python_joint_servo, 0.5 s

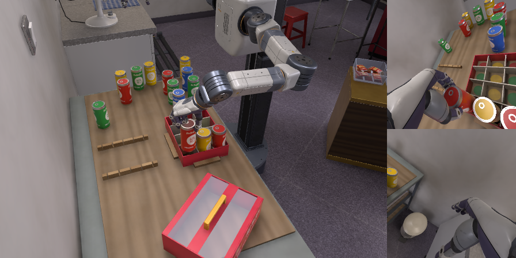R joints 109 69 -77 121 -97 90 -130, 480 -287 1133, 0 0 -100, 100 0 0, 96, tips 15 -12 123, 21 106 124, 4 106 125, -13 107 122, -28 104 102. L joints 71 84 -61 79 115 -76 -52, 495 531 994, -1 0 -100, -70 71 1, 45, tips 17 -16 125, 24 -76 125, 6 -76 125, -10 -43 56, -22 -42 51. Torso joints 649. Camera 736 1254 1649, -26 -71 -66, -94 34 0
right.servo_j([1.904, 1.212, -1.341, 2.103, -1.696, 1.570, -2.262])
right.gripper.move(0.096)
right.move_thumb(0.015, -0.012, 0.123)
right.move_index(0.021, 0.106, 0.124)
right.move_middle(0.004, 0.106, 0.125)
right.move_ring(-0.013, 0.107, 0.122)
right.move_little(-0.028, 0.104, 0.102)
left.servo_j([1.235, 1.472, -1.068, 1.379, 2.009, -1.331, -0.916])
left.gripper.move(0.045)
left.move_thumb(0.017, -0.016, 0.125)
left.move_index(0.024, -0.076, 0.125)
left.move_middle(0.006, -0.076, 0.125)
left.move_ring(-0.010, -0.043, 0.056)
left.move_little(-0.022, -0.042, 0.051)
torso.move(0.649)

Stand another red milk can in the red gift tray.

right.servo_j([1.904, 1.214, -1.341, 2.104, -1.696, 1.570, -2.263])
left.servo_j([1.138, 1.483, -1.109, 1.390, 2.052, -1.210, -0.981])
left.gripper.move(0.030)
left.move_thumb(0.017, -0.036, 0.121)
left.move_index(0.023, -0.066, 0.123)
left.move_middle(0.006, -0.067, 0.122)
left.move_little(-0.021, -0.041, 0.052)
